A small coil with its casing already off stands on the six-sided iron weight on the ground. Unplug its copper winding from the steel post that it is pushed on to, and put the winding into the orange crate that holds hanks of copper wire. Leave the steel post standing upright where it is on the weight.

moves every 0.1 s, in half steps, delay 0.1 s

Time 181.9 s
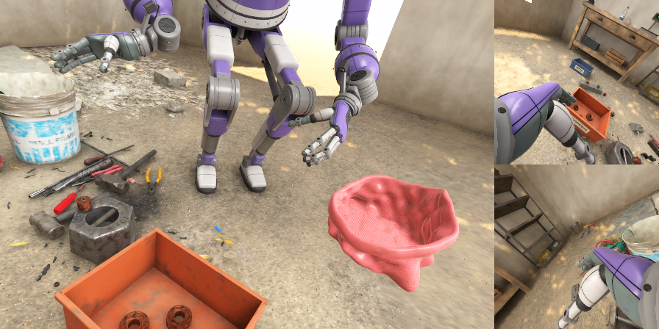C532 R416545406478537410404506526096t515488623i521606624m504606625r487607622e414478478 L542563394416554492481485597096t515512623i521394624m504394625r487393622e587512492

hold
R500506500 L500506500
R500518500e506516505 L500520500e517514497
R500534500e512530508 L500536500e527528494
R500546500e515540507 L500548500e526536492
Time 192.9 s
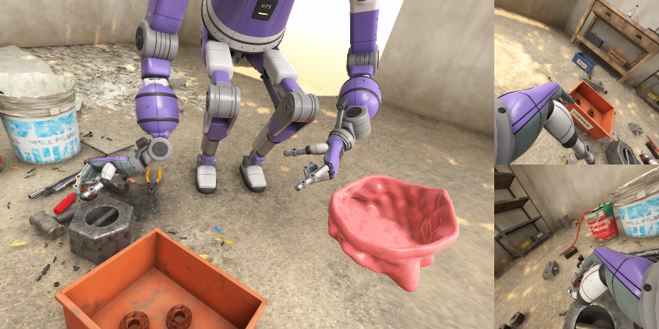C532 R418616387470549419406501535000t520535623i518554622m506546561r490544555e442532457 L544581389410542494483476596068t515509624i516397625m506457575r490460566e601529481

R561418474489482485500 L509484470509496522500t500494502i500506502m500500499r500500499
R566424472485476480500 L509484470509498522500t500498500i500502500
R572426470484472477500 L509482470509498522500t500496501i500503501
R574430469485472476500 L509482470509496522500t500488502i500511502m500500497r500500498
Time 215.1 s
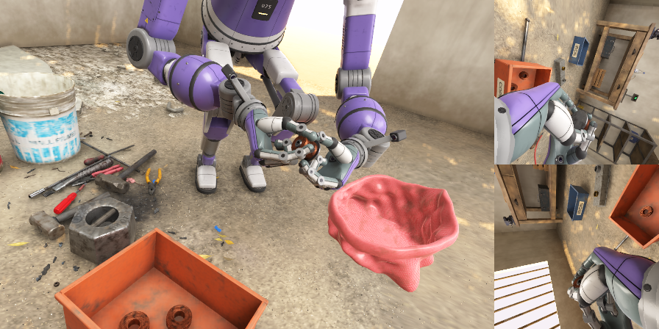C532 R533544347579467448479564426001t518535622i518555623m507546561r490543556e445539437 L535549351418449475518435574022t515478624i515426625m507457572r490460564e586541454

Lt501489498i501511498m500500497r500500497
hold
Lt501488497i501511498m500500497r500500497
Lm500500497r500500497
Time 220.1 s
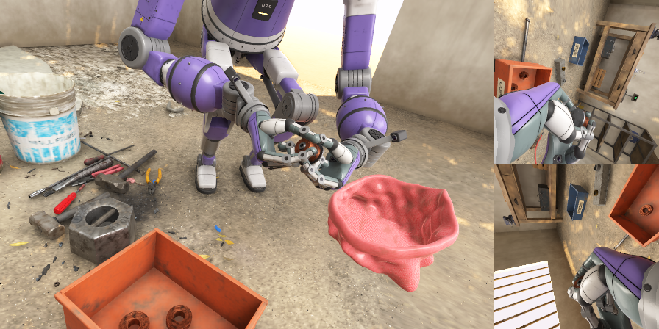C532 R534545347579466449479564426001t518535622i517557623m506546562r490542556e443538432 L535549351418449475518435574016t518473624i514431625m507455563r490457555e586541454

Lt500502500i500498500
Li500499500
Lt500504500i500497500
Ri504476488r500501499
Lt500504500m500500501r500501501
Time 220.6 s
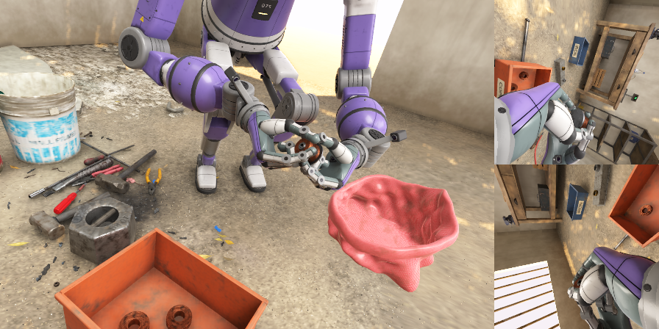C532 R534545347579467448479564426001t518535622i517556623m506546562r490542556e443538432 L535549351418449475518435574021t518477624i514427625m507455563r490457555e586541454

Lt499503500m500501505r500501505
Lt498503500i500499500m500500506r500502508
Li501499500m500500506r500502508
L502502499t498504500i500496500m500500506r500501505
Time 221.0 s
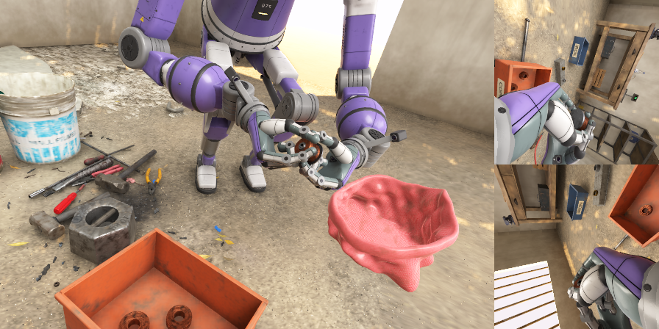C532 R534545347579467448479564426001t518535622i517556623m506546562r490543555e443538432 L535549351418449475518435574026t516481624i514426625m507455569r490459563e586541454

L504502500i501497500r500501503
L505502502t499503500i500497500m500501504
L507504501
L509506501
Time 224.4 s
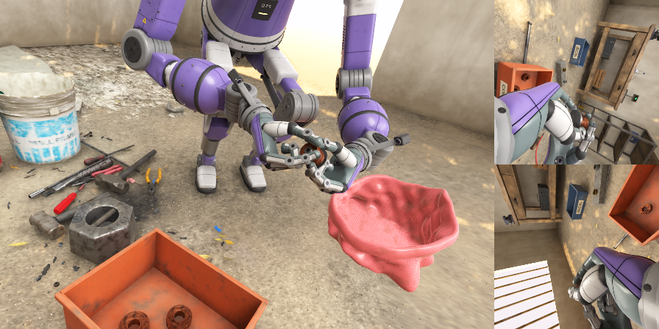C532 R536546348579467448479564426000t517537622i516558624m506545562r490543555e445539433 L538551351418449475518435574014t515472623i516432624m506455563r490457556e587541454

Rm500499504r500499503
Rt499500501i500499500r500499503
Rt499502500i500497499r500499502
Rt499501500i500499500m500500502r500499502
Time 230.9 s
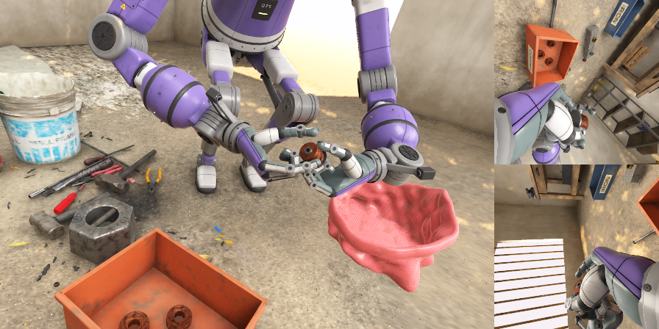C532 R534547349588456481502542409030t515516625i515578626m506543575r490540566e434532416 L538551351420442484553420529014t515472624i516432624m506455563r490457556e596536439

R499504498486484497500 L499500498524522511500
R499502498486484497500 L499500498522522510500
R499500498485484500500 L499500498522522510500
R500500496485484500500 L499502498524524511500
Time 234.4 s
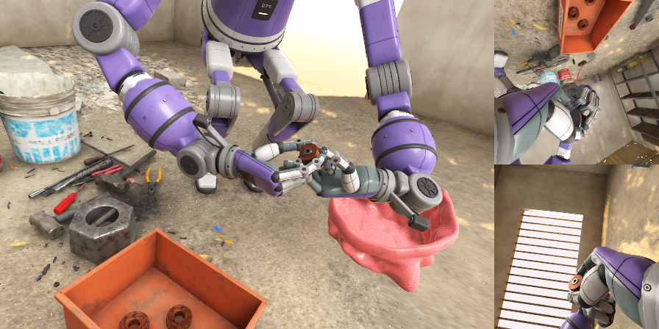C532 R537549350588455517528518406010t516529623i516563624m506544571r490541561e437527395 L538551351427432488568432474014t516472624i515432624m506455563r490457556e591529416

Rm500500497r500500497
hold
Rm500500497r500501497
hold
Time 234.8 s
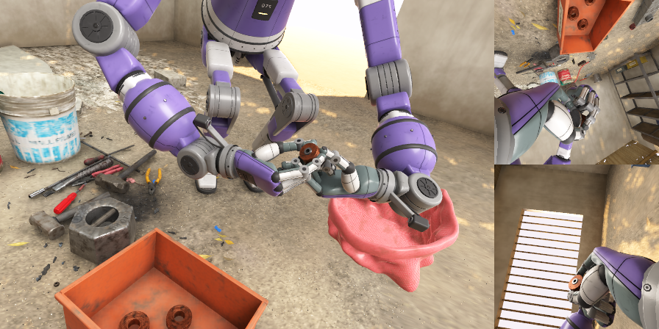C532 R537549350588455517528518406010t516529623i516563624m506545567r490541558e438527395 L538551351428432488568432474014t516472624i515432624m506455563r490457556e591529416

hold
Rm500500497r499501499 Lt501489497i502512497
Lt500498500i500502500
Lt500501500i500499500
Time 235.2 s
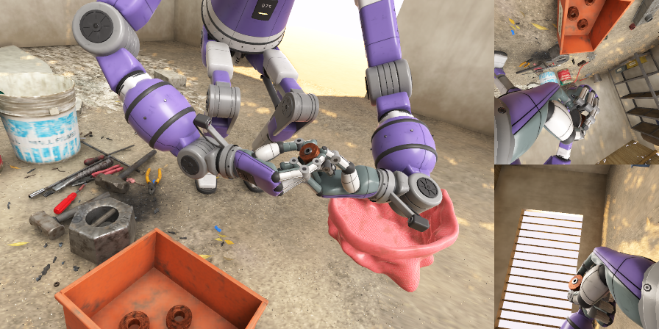C532 R537549350588455517528518406010t516529623i516563624m506545563r490542556e438527395 L538551351428432488568432474014t515472624i516431625m506455563r490457556e591529416

R501500502 L500500500t501502500i500499500
L502502504t501500500i500501500
Ri502483495r500501500 L503502503t501501500i500501500
L505502502t501505500i500498500
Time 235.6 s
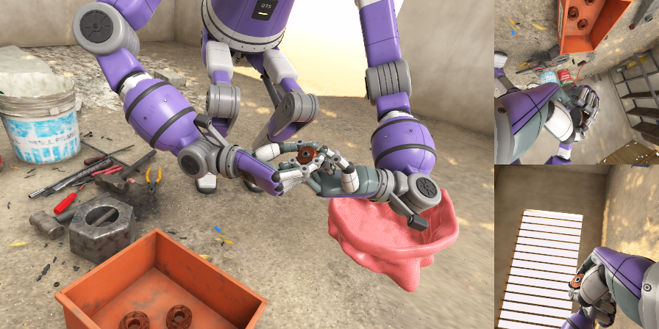C532 R537549351588455517528518406004t516534622i516561624m506545562r489542556e438527396 L538552351428432488568432474018t514474624i515427625m506455563r490457556e591530417

Ri502484495 L506504504t501512500i500494500m500501505r500502504
Rt500513496 L506506504t502513500i500492500m500502507r500501505
Ri502485495 Lt501509501i500493500m500501509r500501505
Rt501515496 L501502502t500502500i500497500m500500506r500501505
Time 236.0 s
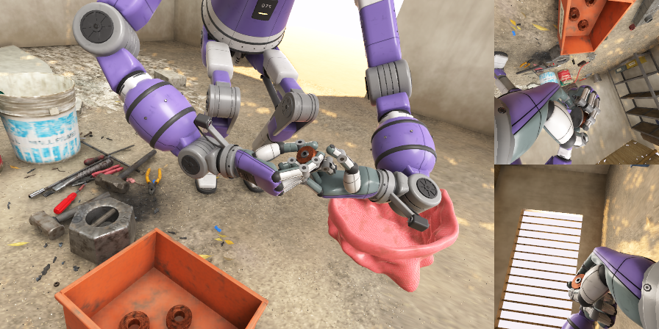C532 R537549351588455517528519406003t516534623i516559624m506545562r489543556e438527396 L539552352428432488568432474031t516485624i515420625m506457568r490458560e591530417

Li500502500m500499504r500501505
Lt499498500m500499503r500501504
L501500502i500503500
L503502503m500500501
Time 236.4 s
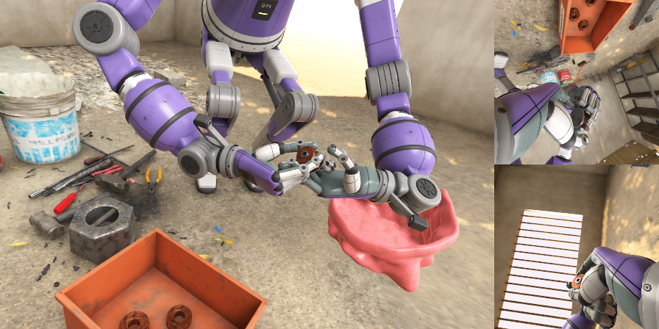C532 R537549351588455517528519406003t516534623i516559624m506545562r489543556e438527396 L539552352428432488568432474032t515485624i515421625m506456574r490459565e591530417

Rt501511497i502489497 L504504505
Rt500509497i501490497 L505506507
L508508508t500501500i500499500
L509508507
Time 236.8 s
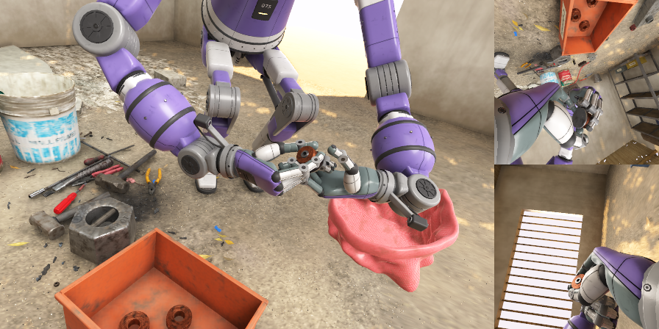C532 R537549351588455517528519406004t515533623i516559624m506545562r489543556e438527396 L540553353428432488568432474031t515485624i515421625m506456574r490459566e592530418

L509510507
L514512507
L513512505
hold
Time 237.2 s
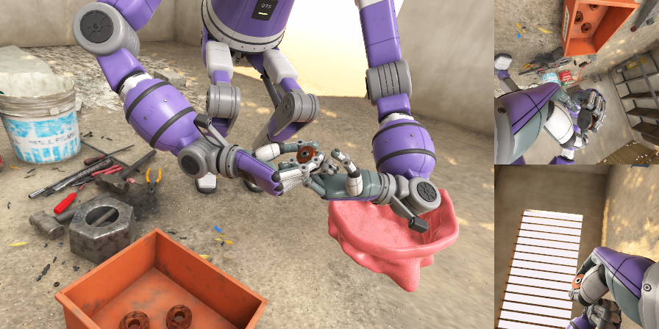C532 R537549351588455517528519406004t515533623i516559624m506545562r489543556e438527396 L543556355428432488568432474032t515486624i515421625m506456574r490459566e592530418

hold
hold
R500498500504504500500t501513496i502487495 L500500500495494498500
R500498500507508501500t503520493i504480492 L502500499489488494500
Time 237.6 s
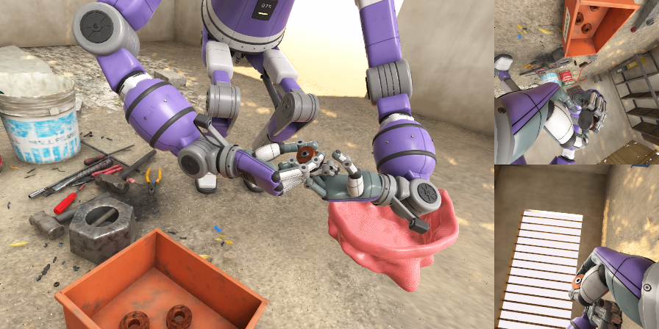C532 R537549351588455516527519406004t515533623i516559624m506545562r489543556e438527396 L543556355428432488568432475032t515486624i515421625m506456574r490459566e592530417

R498498501512510502500t503521492i504480491 L504498500481484491500
R498496501516512502500t502522492i503480492 L504498498478480490500e526508546
R498496501516514502500 L502498499477478488500
R498496501516514502500 L502498499476476489500
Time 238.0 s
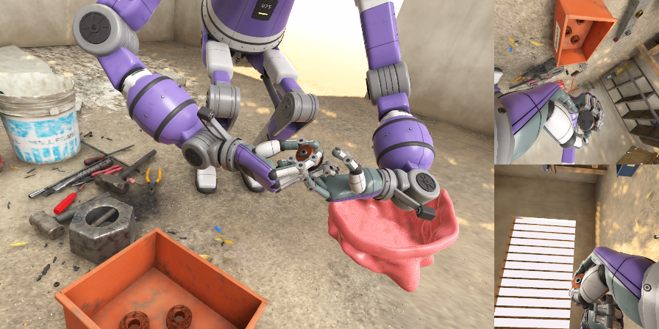C532 R537548350589455503518530406002t516534623i517557624m506546561r489543556e435528402 L543556355424436487564424497032t515486624i515421625m506456574r490459566e597532427

R498496501516514502500t503522491 L502496499476476490500
R498496501516514502500 L502496499478478490500
R498496501513514501500 L502498499477478488500
R500496500515514500500 L499496498476478489500
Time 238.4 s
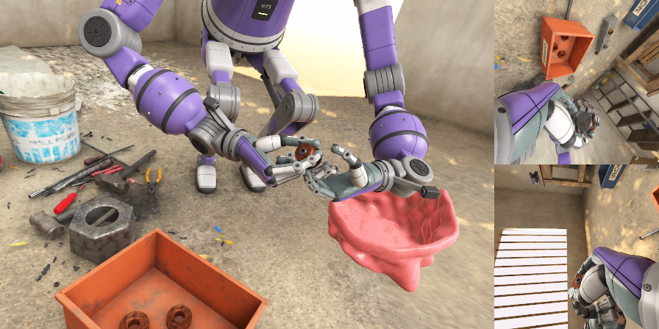C532 R536548350589456489508540409002t517535623i517557624m506546561r489543556e434531410 L544555354421440485556420522032t515486624i515421625m506456574r490459566e599534437

R499496498516514502500 L499496498476478489500
R500496500516514502500 L497496499476476489500
R498496501516516502500t501521492 L497496499478476490500
R498496501516516502500t501524490i504478490e530522572 L497494497478478490500
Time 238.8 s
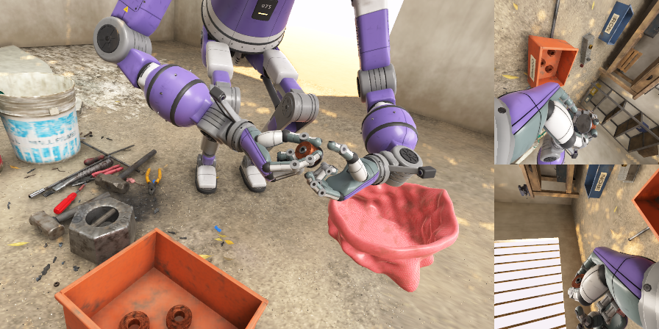C532 R536547349588459476499550413002t517535623i517557624m506546561r489543556e436534418 L543555354419444482545421542032t515486624i515421625m506456574r490459566e598536443

R498496501516514502500t502528488i505475488 L495494498476478489500
R497496499514514503500t502531485i505472485e538516564 L495494498476478489500
R497496499513514501500 L495494498478478490500
R498496501513514501500 L495494498478478490500
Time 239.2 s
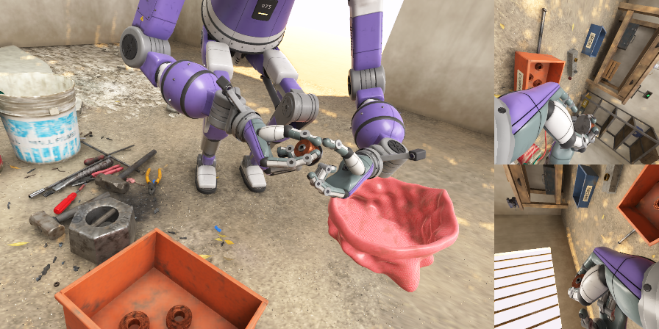C532 R536546348585464462490559420001t517535623i517556623m506546560r489543556e443538434 L542554353417448479530427562032t515486624i515421625m506456574r490459566e594538450

R501498502513512501500t502530486 L495496498482482493500
R500500500510508502500 L497498499487488495500
R500500500505504502500 L498498501492492497500
hold
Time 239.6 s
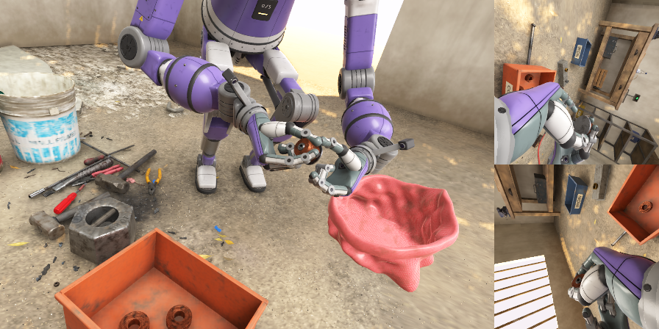C532 R535546348582468453483565426001t517535623i518556623m506546560r489543556e442538433 L541553353417449475518434573032t515486624i515421625m506456574r490459566e589540455

L500500500
hold
Ri504474486 Lt500499500i500501500
L493498499
L487494499
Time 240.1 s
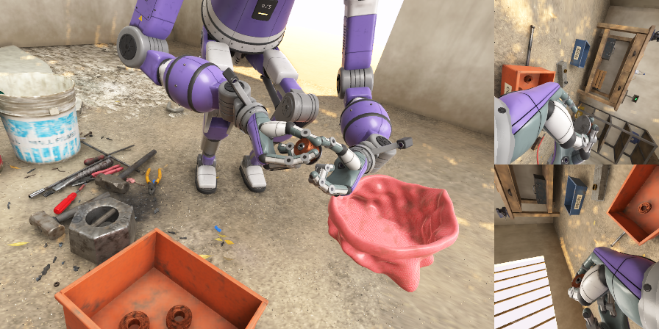C532 R535546348582469453483566426001t517535623i517556623m506546560r489543556e442538432 L541553353417449475517435574032t515485624i515421625m506456574r490459566e588540455

L484492498
L484494498
L485494495t500495500i500505500m500500499r500500499
L488494497t500498500i500502500m499500500r500501500
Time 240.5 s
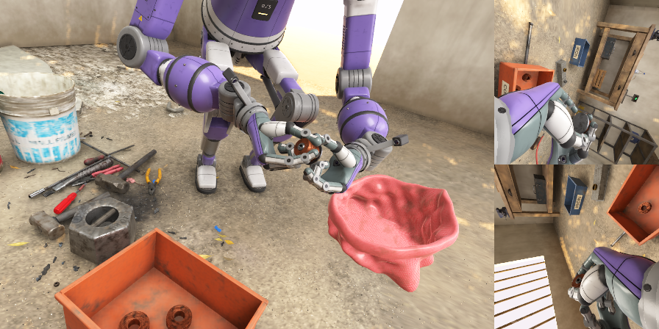C532 R535546348582468453483566426001t517535623i517556623m506546560r489543556e442538432 L538551352418449475517435574031t515485624i515421625m506456574r490459566e587541455

L492494497t500495500i500505500m500500499
L495496498t500501500i500499500m500500501r500500501
hold
hold
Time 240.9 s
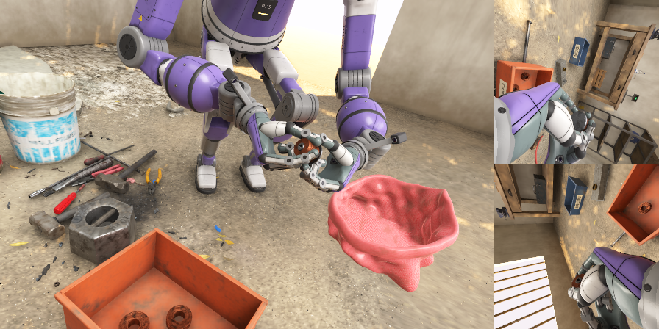C532 R535546348582468453483566426001t517535623i517556623m506546560r489543556e442538432 L536550351417449475518435574026t515482624i515425625m506456574r490460566e587541455

hold
hold
Lt500495500i500505500
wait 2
Lt500499500i500501500
Lt501492499i501508499m500500498r500500499
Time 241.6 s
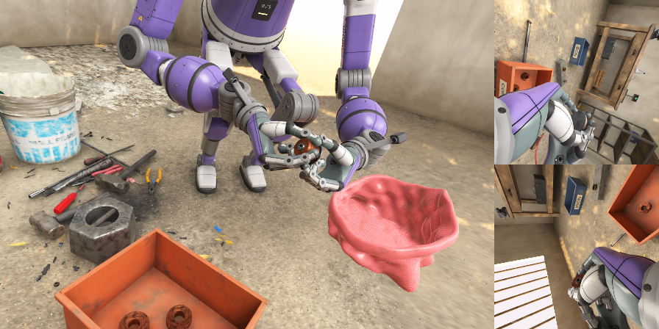C532 R535546348582468453483566426001t517535623i517556623m506546560r489543556e442538432 L536550351417449475518435574022t515479624i515428625m506456575r490460566e587541455

Lt502482496i502517496m500500497r500500497
Lt502474493i503524493m500500497
Lt501484496i501514496m500500497r500500497
Lt501486497i501512497m500500497r500500497
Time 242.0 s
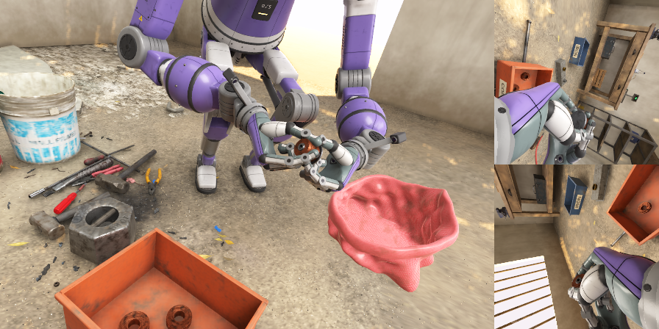C532 R535546348582468453483566426001t517535623i517556623m506546560r489543556e442538432 L536550352418449475518435574017t515476624i516433625m506456572r490460564e586541455

Lt501489498i501509498m500500497
Lt501491498i501507499m500500497r500500497
Lt501493499i501504499m500500497r500500497
Lt501495499i500503499m500500497
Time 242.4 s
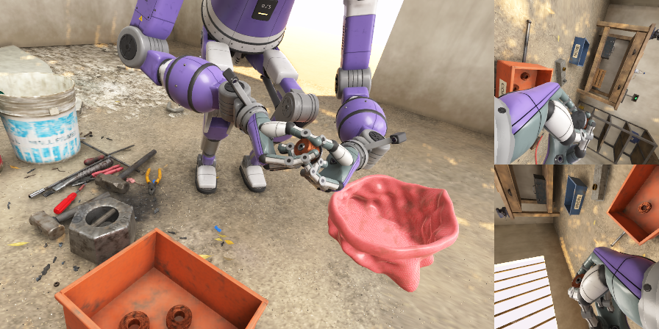C532 R535546348582468453483566426001t517535623i517556623m506546560r489543556e442538432 L536550351418449475518435574018t515477624i516432625m506456568r490459560e586541455

R497498499 Lt501497500i500501500m500499498r500499499
R495496498 Lt500497500m500500501r500499501
R490492498 Lt500495499i500503500
R488492497
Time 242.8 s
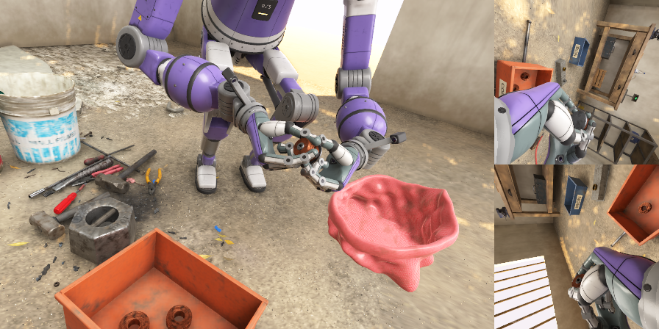C532 R535546348582468453483566427001t517535623i517556623m506546560r489543556e442538432 L536550351418449475518435574020t515478625i515430625m506456566r490459559e586541455

R487492495t502531485i504474487 L503502501t500495499i500503499
R487492495 Lt501496499i500503499m500500501r500500501
R488494497 Li500503499m500500502r500500502
Lt501492499i501508499
